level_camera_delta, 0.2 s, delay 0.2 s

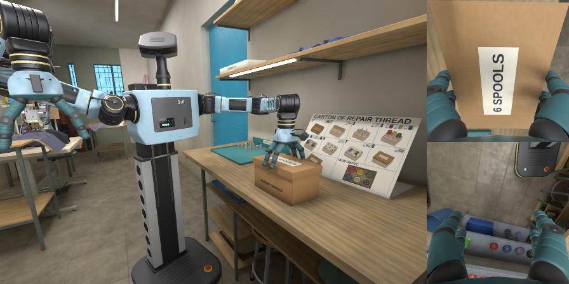R -361 59 416, 0 100 0, 75 0 67, 112, tips 19 -66 131, 19 66 131, -19 66 131, -19 -66 131. L 258 239 704, -1 100 0, -90 -1 -44, 112, tips 19 79 123, 19 -79 123, -19 -79 123, -19 79 123. Base. Camera 354, -1 20 98, 100 5 0

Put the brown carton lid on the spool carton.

R500500500500500500500 L501512500500500498500t500497502i500506503m500506503r500494503 B500500500
